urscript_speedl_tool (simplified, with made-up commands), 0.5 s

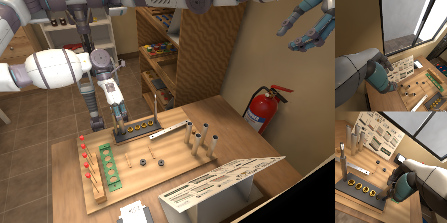R -205 622 603, 2 100 -1, 42 -2 -91, 15, tips 21 41 152, 33 73 153, 9 79 154. L 370 210 537, -53 85 4, -21 -18 96, 42, tips 22 -27 153, 30 -89 155, 6 -89 154. Base. Camera 807, 3 71 71, 100 -4 0

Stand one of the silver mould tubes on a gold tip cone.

right: speedl(in_tool([0.000, 0.000, 0.000, 0.00, 0.00, 0.00]), a=5)
right: rq_move(218)
right: set_thumb([-0.004, -0.056, 0.020])
right: set_index([0.005, 0.023, 0.008])
right: set_middle([0.001, 0.036, 0.016])
left: speedl(in_tool([0.000, 0.000, 0.000, 0.00, 0.00, 0.00]), a=5)
left: rq_move(164)
left: set_thumb([0.000, 0.000, 0.000])
left: set_index([0.000, 0.000, 0.000])
left: set_middle([0.000, 0.000, 0.000])
set_base([0.000, 0.000, 0.000])
